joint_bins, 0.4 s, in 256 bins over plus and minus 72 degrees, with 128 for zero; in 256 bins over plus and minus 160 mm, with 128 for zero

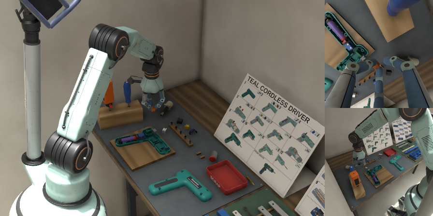R joints -31 25 98 -6 51 16, 422 256 108, -1 0 -100, 95 31 -1, 17, tips 0 -14 146, 18 10 147, -12 8 147. Torso joints 256. Base. Camera -339 -1124 1263, 41 69 -59, 86 -51 0

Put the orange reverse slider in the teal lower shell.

134 123 137 126 125 182 4 128 128 128 128 128 128 128 128 128 128 128 128 128
